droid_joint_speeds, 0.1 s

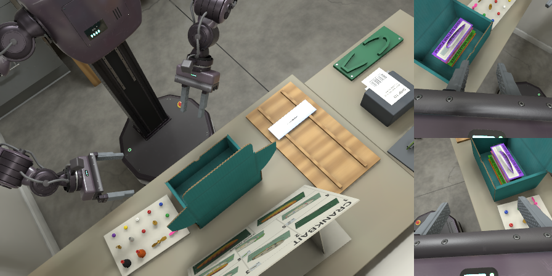R joints 39 90 -50 115 -39 30 -124, 458 -251 170, 30 73 -62, 93 -37 0, 110. L joints 62 42 -53 116 -71 -9 -97, 475 6 212, 25 -62 -75, -93 -37 0, 44. Torso joints 761. Base. Camera 985 -203 1067, -43 18 -88, 67 72 -17

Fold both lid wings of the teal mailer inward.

[0.35, -0.61, 0.21, -0.54, -0.79, -0.16, -0.17, 0.36, 0.14, -0.02, 0.00, -0.67, 0.02, 0.32, -0.62, 0.51, 0.000, 0.000, 0.000, 0.00]
